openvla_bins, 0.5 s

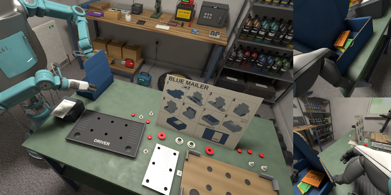R -319 -54 844, 4 9 100, 98 18 -6, 52, tips 14 15 124, 21 82 125, 4 82 125. L -377 -153 1112, -21 67 71, -74 -58 33, 60, tips 15 -9 124, 21 -88 125, 4 -81 124. Base. Camera 1540, 6 -71 -70

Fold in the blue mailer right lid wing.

122 103 149 154 136 121 99 128 133 128 128 122 128 128 122 128 128 128 128 128 128 128 194 128 128 128 128 131 129 128 125 127 128 128 128
